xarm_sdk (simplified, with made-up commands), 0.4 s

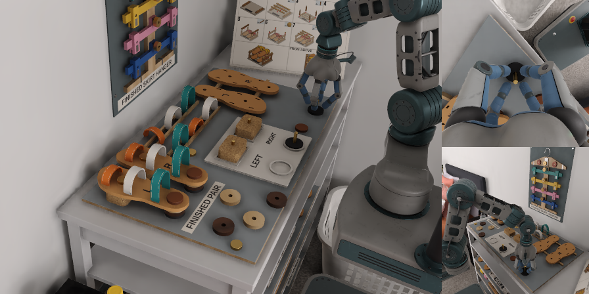R 381 -328 47, 0 0 -100, -8 100 0, 33, tips 0 -27 157, 26 0 158, 0 26 157, -26 0 157. Base. Camera 37 1078 876, 34 -73 -59, -88 -47 6
arm.set_servo_cartesian([381.1, -328.0, 47.4, 179.8, -0.1, -175.5])
arm.set_gripper_position(176)
arm.move_thumb(0.0, -26.5, 157.2)
arm.move_index(26.2, 0.0, 157.5)
arm.move_middle(0.0, 25.8, 157.4)
arm.move_ring(-26.1, 0.0, 157.2)
base.move(0.0, 0.0, 0.0)

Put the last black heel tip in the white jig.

arm.set_servo_cartesian([381.1, -328.1, 47.3, 179.8, -0.1, -175.5])
arm.set_gripper_position(55)
arm.move_thumb(0.0, -14.4, 157.3)
arm.move_index(13.7, 0.0, 157.5)
arm.move_middle(0.0, 13.3, 157.4)
arm.move_ring(-14.2, 0.0, 157.3)
